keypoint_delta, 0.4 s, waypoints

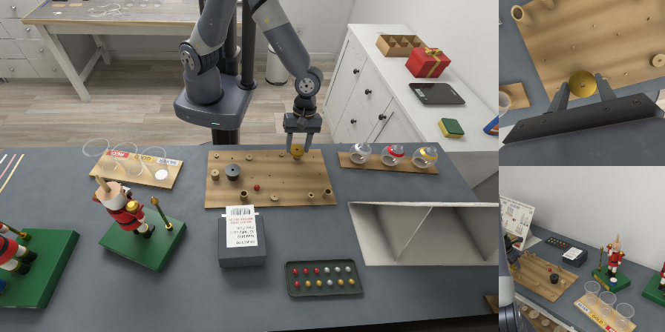R 182 601 538, 1 97 -26, -100 0 -3, 50. Base. Camera 667, 3 79 61, 100 -3 0

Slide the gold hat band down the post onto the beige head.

R403424434485501494504500506
